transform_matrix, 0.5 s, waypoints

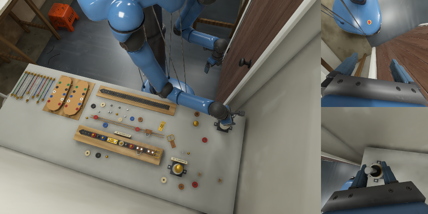R 588 43 958, 32 48 -82, 83 -56 0, 42. L 237 238 876, 0 0 -100, 0 100 0, 94. Base. Camera 607 -420 1953, -30 18 -94, 59 80 -4
right matrix: 0.461 0.827 0.323 0.588 0.676 -0.562 0.476 0.043 0.575 -0.001 -0.818 0.958; gripper: 0.042
left matrix: -1.000 0.001 0.000 0.237 0.001 1.000 -0.003 0.238 0.000 -0.003 -1.000 0.876; gripper: 0.094
base: 0.000 0.000 0.000

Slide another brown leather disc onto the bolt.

right matrix: 0.471 0.822 0.320 0.569 0.675 -0.569 0.470 0.008 0.569 -0.005 -0.823 0.973; gripper: 0.045
